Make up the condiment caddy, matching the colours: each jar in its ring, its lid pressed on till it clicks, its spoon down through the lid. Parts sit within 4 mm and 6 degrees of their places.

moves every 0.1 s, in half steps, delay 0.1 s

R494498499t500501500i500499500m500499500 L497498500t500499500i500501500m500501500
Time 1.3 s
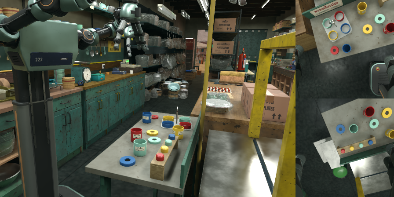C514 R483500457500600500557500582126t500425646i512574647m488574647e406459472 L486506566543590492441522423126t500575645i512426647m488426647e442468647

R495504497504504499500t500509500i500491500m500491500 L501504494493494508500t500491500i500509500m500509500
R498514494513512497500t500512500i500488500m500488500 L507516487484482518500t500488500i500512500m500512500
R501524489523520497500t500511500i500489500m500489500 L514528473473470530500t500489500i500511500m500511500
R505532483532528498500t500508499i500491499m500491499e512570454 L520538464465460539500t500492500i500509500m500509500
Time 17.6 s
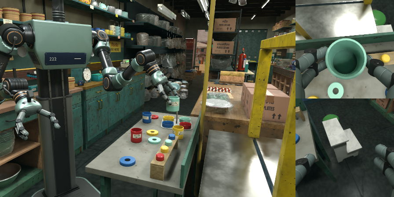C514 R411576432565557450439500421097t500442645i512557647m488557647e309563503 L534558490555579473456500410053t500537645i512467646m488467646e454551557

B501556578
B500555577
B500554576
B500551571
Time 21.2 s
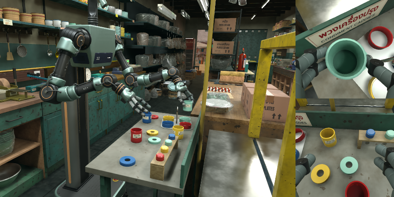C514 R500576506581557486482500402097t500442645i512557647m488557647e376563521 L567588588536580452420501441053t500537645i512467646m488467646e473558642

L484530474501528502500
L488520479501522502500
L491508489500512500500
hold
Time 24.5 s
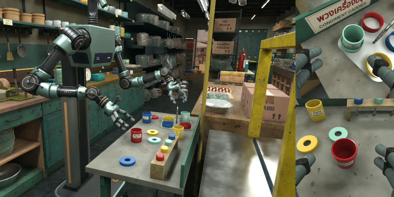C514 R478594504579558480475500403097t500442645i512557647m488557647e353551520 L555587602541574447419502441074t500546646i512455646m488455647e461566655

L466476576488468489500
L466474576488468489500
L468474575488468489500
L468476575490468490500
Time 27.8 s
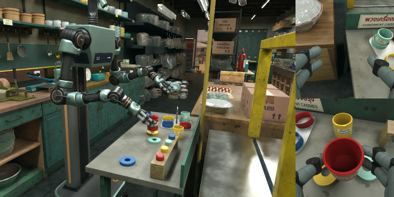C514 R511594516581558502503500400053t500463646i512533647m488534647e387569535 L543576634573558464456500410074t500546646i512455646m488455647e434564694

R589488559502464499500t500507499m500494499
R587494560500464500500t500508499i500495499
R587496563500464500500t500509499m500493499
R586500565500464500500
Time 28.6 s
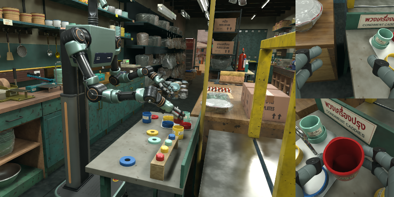C514 R549594543569558543553501415053t500463646i512533646m488534647e432562542 L543576634573558464456500410074t500546646i512455646m488455647e434564694

R547508542499478498500t500507499
R522504521
hold
R494498499500500500500
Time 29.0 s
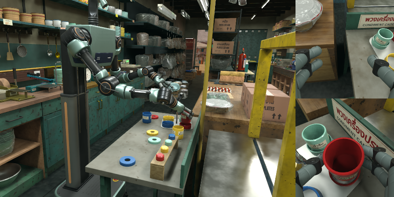C514 R560596552562558553565500424053t500463646i512533646m488534647e447553541 L543576634573558464456500410074t500546646i512455646m488455647e434564695

hold
R497500500
R497510500498500504500
R497518503497500505500
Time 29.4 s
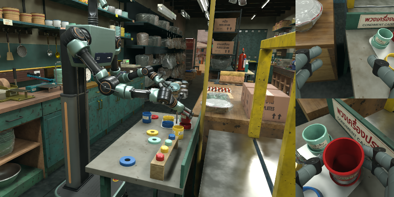C514 R559596553562558553566500424053t500463646i512533646m488534647e447553541 L543576634573558464456500410074t500546646i512455646m488455647e434564695

R497528503497500505500
R497534500
R496528498
R496520498
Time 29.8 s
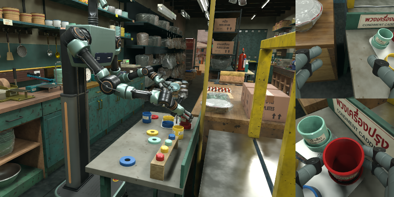C514 R559602553559561552566501425053t500463646i512533646m488534647e448551541 L543576634573558464456500410074t500546646i512455646m488455647e434564695

hold
R497500500
hold
hold
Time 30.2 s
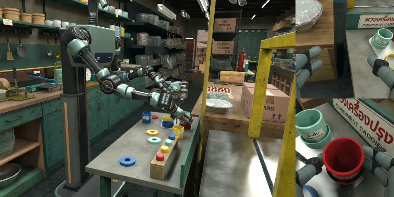C514 R559605553560561552566501425053t500463646i512533646m488534647e449551540 L543576634573558464456500410074t500546646i512455646m488455647e434564695

Rt500506499i500496500m500495499 L473500504500492500500t500504500i500496500m500496500
R499496498t500502500i500499500m500498500 L444500510500482503500t500512500i500488500m500488500
R497496500t500499500i500501500m500501500 L416502514500474503500t500511500
R496494498t500498500i500502500m500502500 L407502516501470502500
R487480490t500497500i500504500m500504500 L416502517503472503500
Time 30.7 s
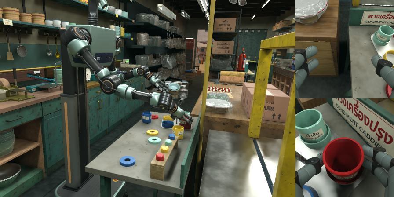C514 R559605553559561552566501424055t500462646i512533646m488534647e449551540 L533577637576559472466499406092t500555646i512446647m488446647e422565690

R475462479t500496500i500505500m500505500 L436500513503476503500
R461450467500506500500t500492500i500510500m500509500 L464500506501486502500
R449444459502512499500t500494500m500508500
R435452452502520499500
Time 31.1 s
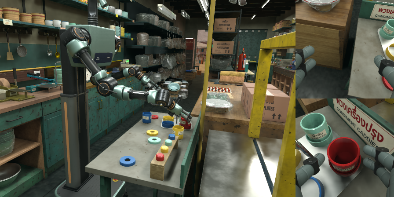C514 R556600550560561552565501424062t500458646i512537646m488538647e443555540 L520577640579560485482500402097t500558646i512443647m488443647e401563672

R427464448500528497500t500499500 L500498503
R425472445500534497500
R425472445502536499500
R428472445502536499500
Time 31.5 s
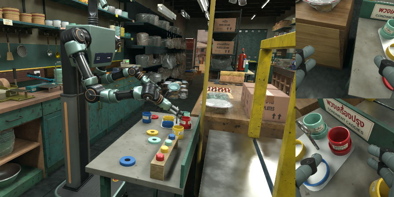C514 R540590537570560539548500412074t500454646i512545646m488545647e425565539 L520577640579560486482500402097t500558646i512443647m488443647e401563672

R429474444500534497500
R429474444500534497500
R428474445499534498500
R429474447499536498500
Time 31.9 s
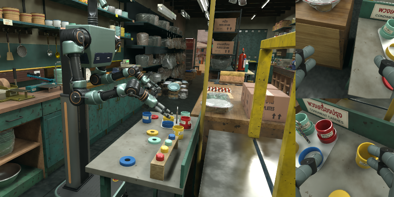C514 R525585525578559520524500403074t500454646i512545646m488545647e406569536 L520577640579560486482500402097t500558646i512443647m488443647e401563672

R429474447500536497500
R430474446502534499500
R433474449502532499500
R444478456499528498500
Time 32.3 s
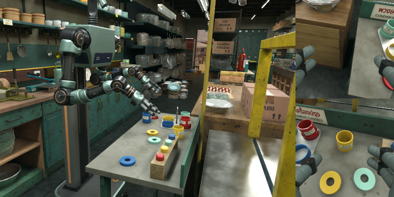C514 R510579513581558499499500400074t500454646i512545646m488545647e388568529 L520577640579560486482500402097t500558646i512443647m488443647e401563672

R458484467499522498500
R476492483500512500500
R491496495
R498498501500502500500
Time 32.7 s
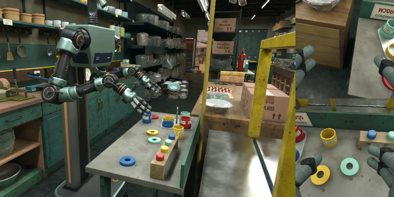C514 R501576506581558487483500401074t500454646i512545646m488545647e378564522 L520577640579560486482500402097t500558646i512443647m488443647e401563671

hold
hold
hold
hold
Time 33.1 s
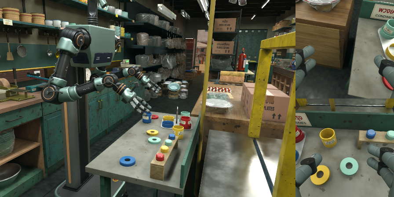C514 R501576506580558486482500402074t500454646i512545646m488545647e378564522 L520577640579560486482500402097t500558646i512443647m488443647e401563671

B499499496
B495496486
B489491470
B484487455
B479483442
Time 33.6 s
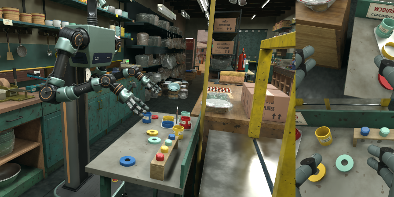C514 R495576501580558482478500402074t500454646i512545646m488545647e372564522 L519578634578560482478500402097t500558646i512443647m488443647e401563671

B476481434
B474481430
B475481429
B476482433
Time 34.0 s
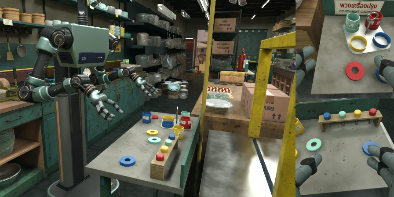C514 R459576480575558468460501408074t500454646i512545646m488545647e344564525 L509577607573560468460500408097t500558646i512443647m488443647e400563665

B479484440
B482487450
B488490464
B493494480
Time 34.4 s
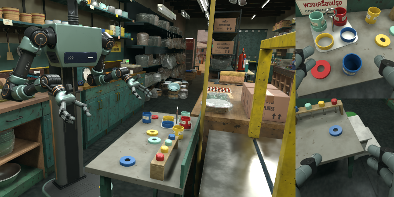C514 R425576468568558455445501417074t500454646i512545646m488545647e319564532 L495577584567560456445500417097t500558646i512443647m488443647e399563660

hold
hold
hold
hold
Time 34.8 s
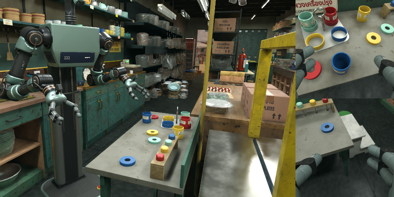C514 R418576467567558453442500419074t500454646i512545646m488545647e314564535 L492577580565560453442500419097t500558646i512443647m488443647e399563660

hold
hold
L500516503
L501538504
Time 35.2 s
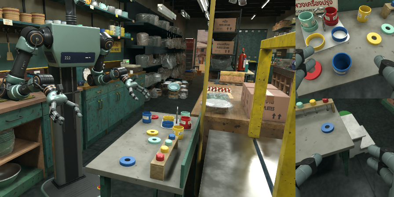C514 R418576467567558453442500419074t500454646i512545646m488545647e314564534 L492577580565560453442500419097t500558646i512443647m488443647e399563660

L502556506500498500500
L499562506
L498556504
L498542504
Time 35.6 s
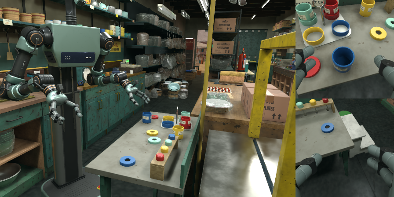C514 R418576467567558453442500419074t500454646i512545646m488545647e314564534 L493588581565560454443500418097t500558646i512443647m488443647e397562662

L500524503
hold
hold
hold
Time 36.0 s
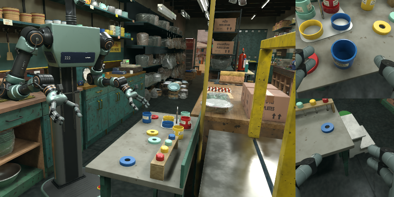C514 R418576467567558453442500419074t500454646i512545646m488545647e314564534 L493594581565560454443500418097t500558646i512443647m488443647e397561663

hold
hold
L503498503
hold
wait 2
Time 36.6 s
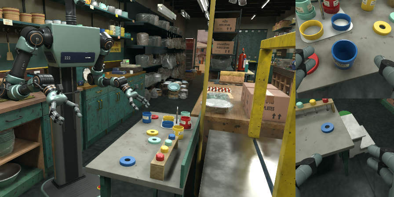C514 R418576467567558453442500419074t500454646i512545646m488545647e314564534 L493593581565560454443500418097t500558646i512443647m488443647e398562663

L511518494t500490500i500509500m500508500
L523536484t500486500i500512500m500512500
L531544480500498497500i500512500m500512500
L529546482i500512500m500512500
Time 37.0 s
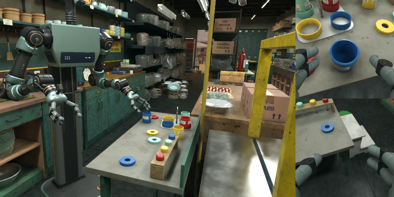C514 R418576467567558453442500419074t500454646i512545646m488545647e314564534 L496599579566560454443500418079t500548646i512452646m488452647e401563662

L521536485500500500500i500512500m500512500
L514522491t500497500i500505500m500510500
L506510498t500494500i500505500m500505500
Lt500491500i500504500m500503500
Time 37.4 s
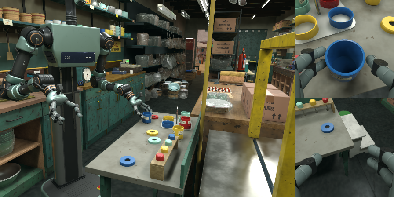C514 R418576467567558453442500419074t500454646i512545646m488545647e314564534 L501605576566560455443501418064t500544646i512463647m488463647e405565658

Lt500494499i500507499m500506499
Lt500484497i500515498m500515498
L498494501t500484496i500515497m500516497
L501476502t500484497i500513498
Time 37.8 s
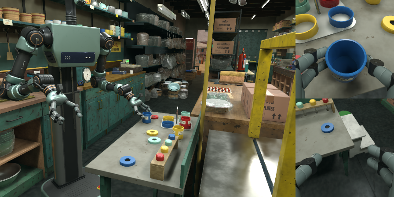C514 R418576467567558453442500419074t500454646i512545646m488545647e314564534 L501606576566560455443501418053t500537645i512468646m488467646e405566658

L507454497t500488498i500509499m500512498
L529446485500498500500t500491499i500507499m500509499
L553448470500496500500t500493499i500506499m500508499
L574460461500496500500t500494499i500505499m500507499
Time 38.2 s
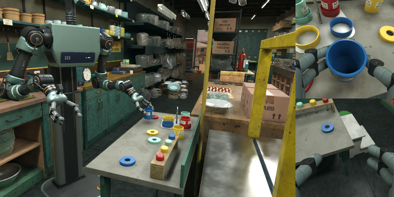C514 R418576467567558453442500419074t500454646i512545646m488545647e314564534 L505597574566560455444500417053t500538645i512468646m488467647e408567657

L583474456500494500500t500495499i500504499m500506499
L583492456500494500500
L583500456499494498500
L568508463t500492499
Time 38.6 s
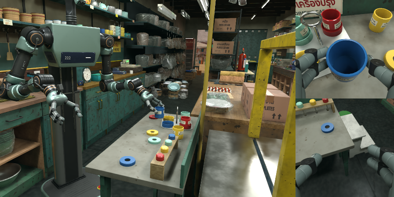C514 R418576467567558453442500419074t500454646i512545646m488545647e314564534 L522593564568560458447501415054t500538645i512468646m488468647e425570646

L551508471500496500500m500507499
L530506483i500505500
L517502492
hold
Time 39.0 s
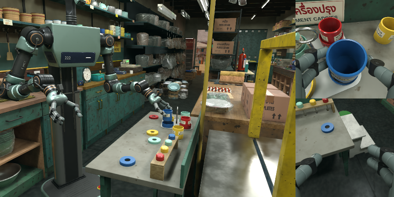C514 R418576467567558453442500419074t500454646i512545646m488545647e314564535 L532596558569560460449501414053t500538645i512468647m488468647e435570638

L501498502t500493499i500504499
Lt500494499m500506499
L498498501
L498500501
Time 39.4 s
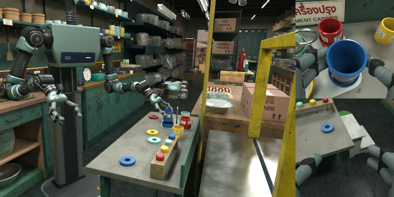C514 R418576467567558453442500419074t500454646i512545646m488545647e314564535 L533596558569560459449501414053t500538645i512468647m488468647e436570637

L500514503t500493499
L501530504
L500534503500500497500t500492499
L500530503
